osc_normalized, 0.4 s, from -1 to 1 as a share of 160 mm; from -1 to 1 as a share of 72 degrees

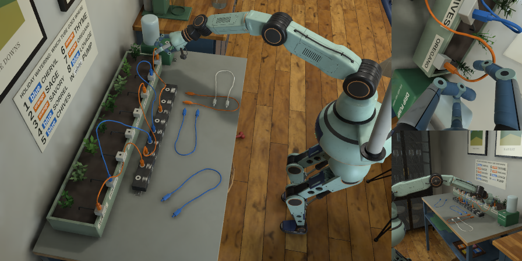R 831 -191 974, 80 17 -57, 58 1 82, 60, tips 0 26 109, 38 22 146, -38 22 146. Base. Camera 417 1136 2072, 11 -63 -77, -98 -18 1

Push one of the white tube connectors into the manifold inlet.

[-0.435, 0.067, 0.037, 0.138, 0.171, -0.142, 0.14, 0.000, 0.000, 0.000, 0.000, 0.000, 0.000, 0.000, 0.000, 0.000, 0.000, 0.000, 0.000]
